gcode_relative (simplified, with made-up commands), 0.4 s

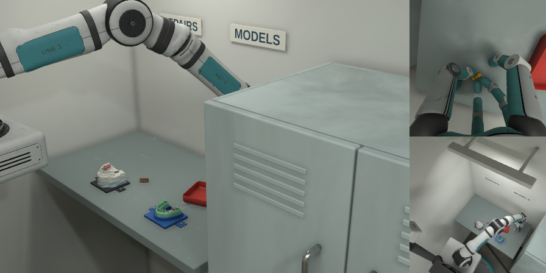R 670 -258 15, 0 0 -100, 53 85 0, 16, tips 0 -20 146, 42 -14 147, 8 11 146, -8 11 146, -43 -14 147. Base. Camera -332 -1017 695, 68 63 -37, 67 -74 -2

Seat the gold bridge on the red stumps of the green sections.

G91 G1 X0.0 Y0.0 Z0.0 A0.0 B0.0 C0.0 S25.5
M100 (middle) 2.6 3.1 0.9
M100 (ring) -2.6 3.1 0.9
M100 (little) 0.3 0.1 0.0
